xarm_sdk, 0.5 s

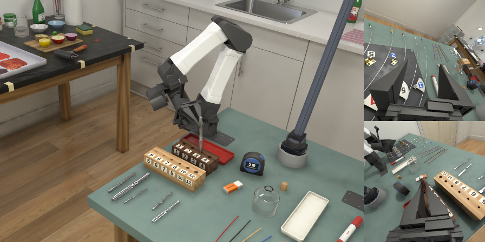R 248 -222 147, 39 84 -38, 88 -46 -12, 9. L 276 382 121, 80 -53 -27, -43 -83 37, 75. Camera 1109 303 736, -71 -49 -50, -61 79 9
right.set_servo_cartesian([248.0, -222.3, 147.5, -162.4, -66.3, 46.2])
right.set_gripper_position(97)
left.set_servo_cartesian([276.0, 382.4, 121.0, 126.0, -62.7, 23.5])
left.set_gripper_position(850)

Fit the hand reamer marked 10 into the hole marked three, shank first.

right.set_servo_cartesian([243.9, -219.6, 145.0, -169.3, -66.7, 52.8])
right.set_gripper_position(0)
